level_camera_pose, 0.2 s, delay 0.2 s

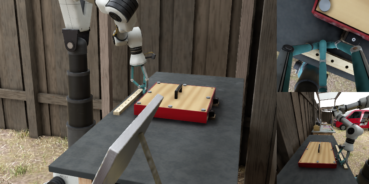R 26 501 1637, 17 98 4, -41 11 -91, 11, tips 0 -8 200, 8 6 201, 16 -9 181. Base. Camera 521, 0 30 96, 100 0 0
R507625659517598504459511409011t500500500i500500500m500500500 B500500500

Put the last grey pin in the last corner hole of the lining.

R508615657514599500434510426000t500506498i494493497
